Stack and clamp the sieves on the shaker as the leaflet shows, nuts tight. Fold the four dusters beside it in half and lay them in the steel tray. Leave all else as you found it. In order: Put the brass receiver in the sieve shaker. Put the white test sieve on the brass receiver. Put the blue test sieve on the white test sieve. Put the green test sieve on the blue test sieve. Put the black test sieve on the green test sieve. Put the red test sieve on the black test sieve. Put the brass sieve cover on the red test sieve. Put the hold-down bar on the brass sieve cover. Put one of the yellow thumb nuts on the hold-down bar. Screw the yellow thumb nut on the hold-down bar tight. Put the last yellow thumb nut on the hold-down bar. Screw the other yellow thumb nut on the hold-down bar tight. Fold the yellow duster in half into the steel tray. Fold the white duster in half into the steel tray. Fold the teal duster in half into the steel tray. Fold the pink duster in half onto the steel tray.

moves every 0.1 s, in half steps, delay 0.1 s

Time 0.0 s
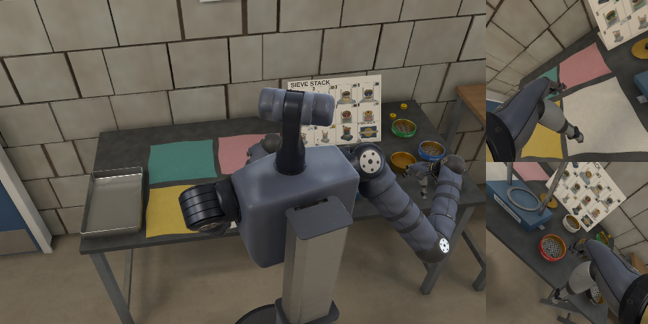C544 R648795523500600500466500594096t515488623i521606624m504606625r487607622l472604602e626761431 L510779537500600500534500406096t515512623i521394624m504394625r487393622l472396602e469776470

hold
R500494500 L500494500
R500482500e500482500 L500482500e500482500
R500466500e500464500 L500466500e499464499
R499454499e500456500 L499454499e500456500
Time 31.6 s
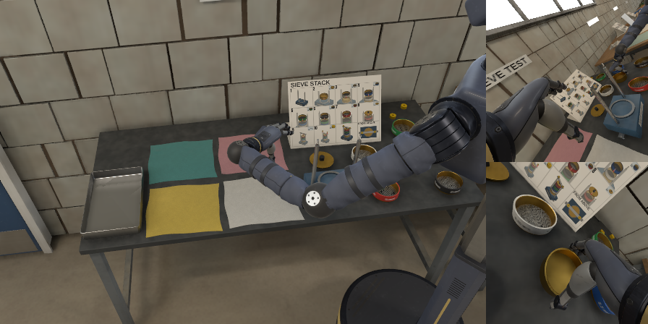C544 R659822585500600500470500595096t515482620i521609623m504608624r488609620l472606601e723739515 L524747529538582543446558439096t515512623i521394624m504394625r487393622l472396602e544717440

Ri500493503m500495501r500496502
Rt500506503i500498501m500494500r500496501l500498501
Rt500503501m500495500r500494500l500498501
Rm500495500
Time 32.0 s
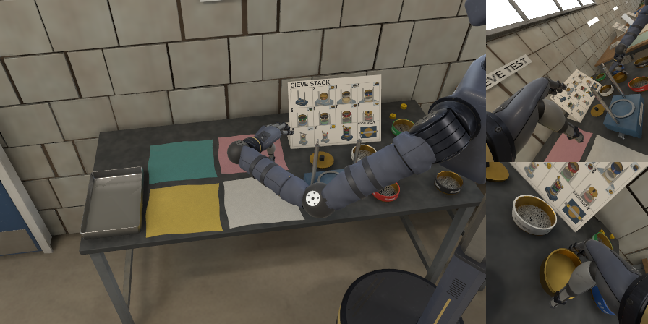C544 R659822586500600500470500595096t515484621i521607624m504603625r488605622l472603603e723739515 L524747529538582543446558439096t515512623i521394624m504394625r487393622l472396602e544717440

Rt500508502i500496501m500499500r500496500l500497502
Rt500522505i500489503m500495500
Rt501537506i500481505m500490501
Rt501542505i499479505m500487501
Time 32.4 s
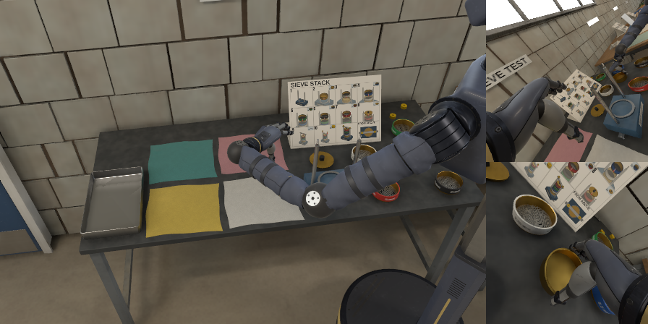C544 R659822585500600500470500595096t515487623i521605624m504603625r488600622l472599605e723739515 L524747529538582543446558439096t515512623i521394624m504394625r487393622l472396602e544717440

Rt501544504i499476505m500484501r500499500
Rt501543504m500484500r500496500l501498501
hold
Rr500495501
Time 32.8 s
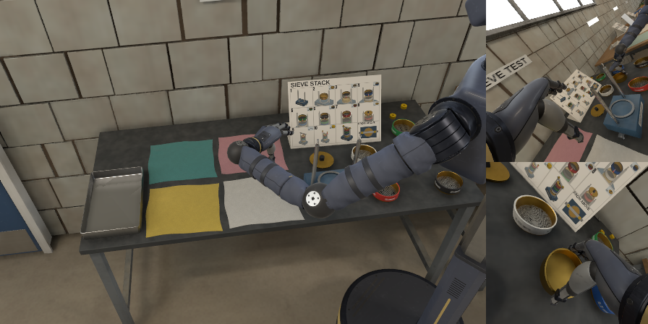C544 R659821585500600500470500595096t515487623i522605624m504602625r488598621l472598606e723739515 L524747529538582543446558439096t515512623i521394624m504394625r487393622l472396602e544717440

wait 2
R501500501
R501498501
R501492501
R500488500
R500486500
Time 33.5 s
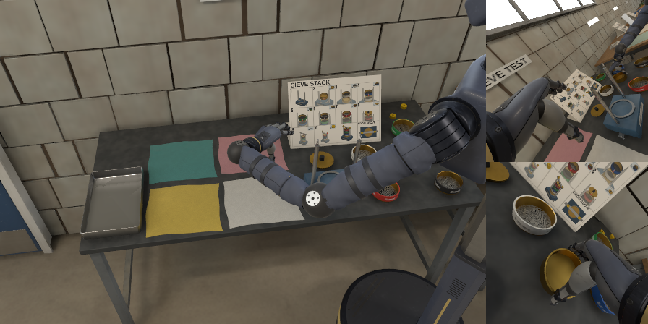C544 R659820585500600500470500595096t515487623i522605624m503602625r487598622l473597606e724739515 L524747529538582543446558439096t515512623i521394624m504394625r487393622l472396602e544717440

R500486500
R500486500
R499488501
R499492501
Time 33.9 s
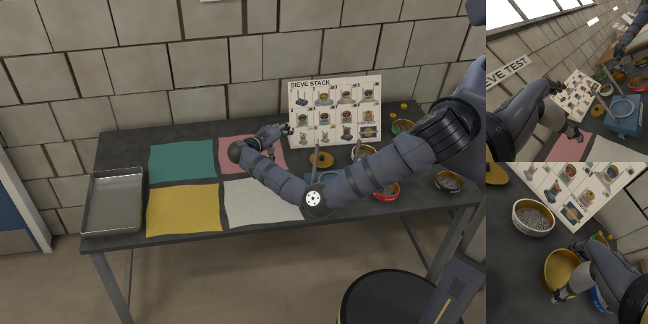C544 R659818585500600500470500595096t515487623i522605625m503602625r487598622l473597606e724738515 L524747529538582543446558439096t515512623i521394624m504394625r487393622l472396602e544717440

R500494500i497476504m502484500
hold
hold
hold
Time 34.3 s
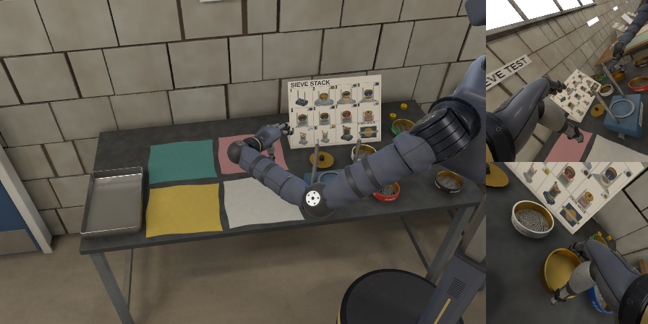C544 R659817585500600500470500595096t515487623i521604625m504602625r487598622l473597606e725738515 L524747529538582543446558439096t515512623i521394624m504394625r487393622l472396602e544717440

R500480500
R497460500e517490507
R486444502e515494511
R471438504t499543504r501497500
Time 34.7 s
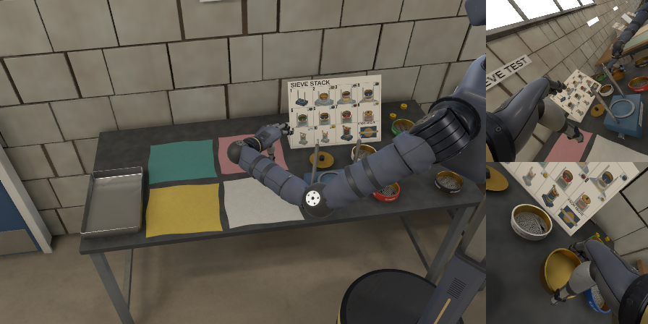C544 R659811585500600500470500595096t515487623i521604625m504602625r487598622l473597606e727737516 L524747529538582543446558439096t515512623i521394624m504394625r487393622l472396602e544717440

R456438508500502500500
R446446508499506501500
R439450509500506500500
R437450508500504500500t499542504r501496500
